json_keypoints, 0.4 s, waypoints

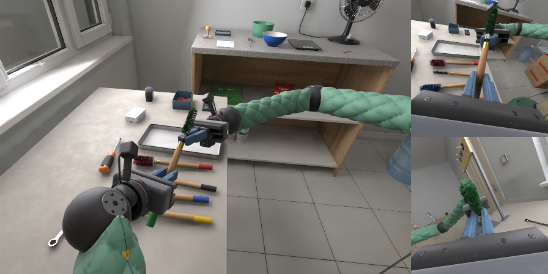R 802 -120 241, 40 89 22, 91 -34 -24, 11. L 821 -37 199, -16 -89 -42, -98 18 0, 16. Camera 680 308 577, 14 -79 -59, -98 -20 4
{"right": {"points": [754.9, -226.6, 214.8, 788.4, -114.3, 244.8, 816.2, -124.9, 237.6]}, "left": {"points": [840.4, 69.9, 249.4, 803.0, -34.1, 199.1, 838.8, -40.5, 199.0]}}

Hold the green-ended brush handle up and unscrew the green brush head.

{"right": {"points": [830.8, -237.4, 220.2, 800.2, -122.2, 237.4, 818.6, -120.2, 245.1]}, "left": {"points": [839.9, 70.5, 249.0, 810.9, -35.2, 199.2, 830.6, -38.8, 199.2]}}
